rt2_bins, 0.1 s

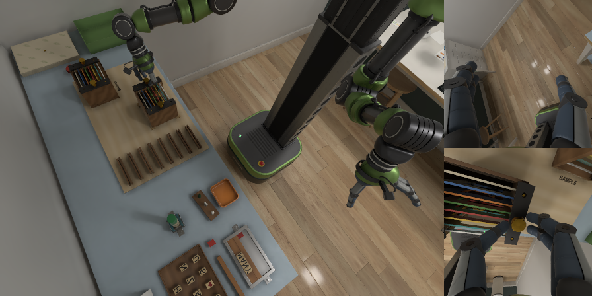R 659 -330 154, 5 -14 -99, 31 -94 15, 28, tips 0 -23 145, 12 22 147, -12 22 146. L 336 534 350, -18 68 -71, 67 -45 -59, 126, tips 0 75 145, 12 -74 147, -12 -74 147. Base. Camera 812 357 917, -30 -30 -91, -83 55 9

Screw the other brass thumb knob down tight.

0 128 128 128 127 129 172 199 128 128 128 128 128 128 128 128 128 128 128 128 128 128 128 0 128 128 128 128 128 128 128 128 128 128 128 128
